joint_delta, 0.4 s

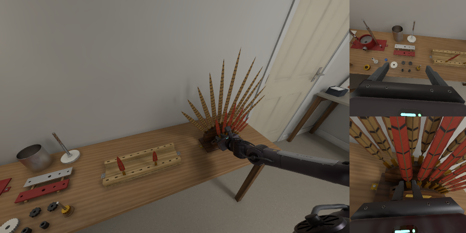R joints 16 83 -50 100 6 -25 -114, 578 -483 86, 86 -18 -48, 0 -94 34, 21. L joints 118 117 -79 138 -81 2 112, 387 418 326, 71 0 -71, 0 -100 0, 100. Torso joints 698. Base. Head -20 35. Camera 135 -30 646, 77 -28 -58, -34 -94 0

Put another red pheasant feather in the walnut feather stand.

R475546487547533487522505 L500501501500500501500500 B500500500
